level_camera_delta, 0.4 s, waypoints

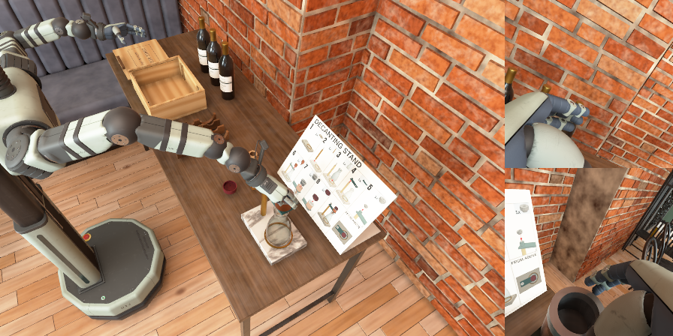R 100 827 559, 33 90 28, 70 -3 -72, 76, tips 13 -5 105, 20 83 105, 5 83 105, -8 34 55. L -450 691 1198, 81 18 -56, -57 2 -82, 81, tips 13 10 103, 18 -89 104, 3 -89 105, -11 -90 102. Base. Camera 1112, 1 78 63, 100 -1 0

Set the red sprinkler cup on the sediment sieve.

R481471495500500500501t500499500i500500500m500500500r500500500 L500500500 B500500500
